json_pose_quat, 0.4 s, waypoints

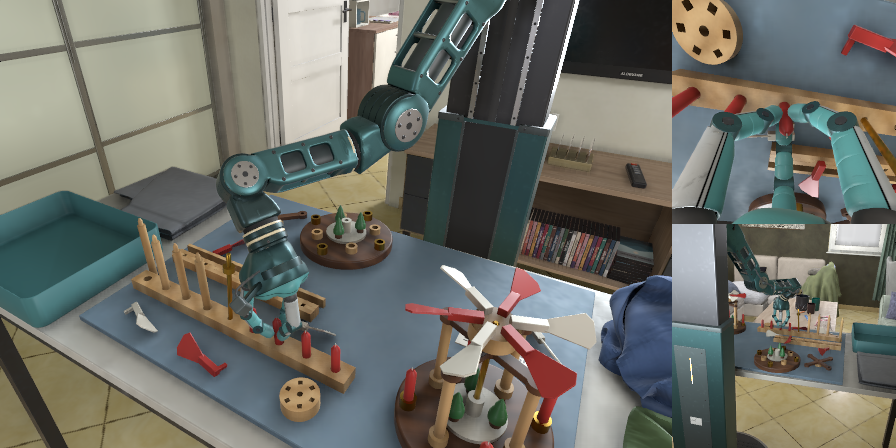R 497 -157 64, 1 0 -100, -34 -94 0, 8, tips 0 -11 152, 12 7 152, -11 6 152. Base. Camera 892 179 566, -74 -43 -52, -51 86 1
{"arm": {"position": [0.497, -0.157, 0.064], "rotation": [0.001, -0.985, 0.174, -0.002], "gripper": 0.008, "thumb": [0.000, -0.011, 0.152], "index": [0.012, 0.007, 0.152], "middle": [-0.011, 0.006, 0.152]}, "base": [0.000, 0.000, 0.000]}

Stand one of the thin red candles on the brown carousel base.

{"arm": {"position": [0.486, -0.160, 0.102], "rotation": [0.005, -0.983, 0.182, -0.002], "gripper": 0.000, "thumb": [0.000, 0.003, 0.145], "index": [-0.006, -0.004, 0.141], "middle": [0.008, -0.004, 0.140]}}
